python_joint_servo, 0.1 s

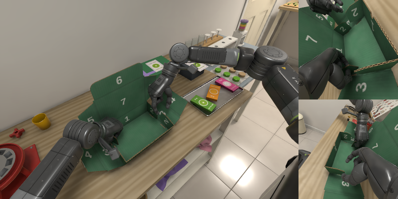R joints 102 43 -90 88 126 -70 -35, 480 -118 111, -22 4 -98, 17 99 0, 20, tips 15 21 124, 21 72 125, 5 41 64, -10 38 59, -21 38 54. L joints 93 41 -89 98 87 -50 -21, 539 88 32, 22 6 -97, -29 96 0, 0, tips 15 -35 107, 19 -49 108, 7 -45 59, -10 -43 56, -22 -42 50. Torso joints 230. Base. Camera 167 179 585, 57 -43 -70, -63 -77 -4
right.servo_j([1.784, 0.747, -1.578, 1.528, 2.201, -1.230, -0.616])
right.gripper.move(0.020)
right.move_thumb(0.015, 0.021, 0.124)
right.move_index(0.021, 0.072, 0.125)
right.move_middle(0.005, 0.041, 0.064)
right.move_ring(-0.010, 0.038, 0.059)
right.move_little(-0.021, 0.038, 0.054)
left.servo_j([1.616, 0.714, -1.558, 1.707, 1.524, -0.871, -0.363])
left.gripper.move(0.000)
left.move_thumb(0.015, -0.035, 0.107)
left.move_index(0.019, -0.049, 0.108)
left.move_middle(0.007, -0.045, 0.059)
left.move_ring(-0.010, -0.043, 0.056)
left.move_little(-0.022, -0.042, 0.050)
torso.move(0.230)
base.move(0.000, 0.000, 0.000)

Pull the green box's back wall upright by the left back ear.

right.servo_j([1.745, 0.747, -1.617, 1.536, 2.186, -1.171, -0.640])
right.move_index(0.021, 0.073, 0.125)
right.move_middle(0.005, 0.040, 0.064)
right.move_little(-0.021, 0.038, 0.055)
left.servo_j([1.595, 0.713, -1.563, 1.689, 1.540, -0.863, -0.387])
left.move_thumb(0.020, -0.055, 0.095)
left.move_index(0.024, -0.035, 0.096)
left.move_middle(0.007, -0.045, 0.062)
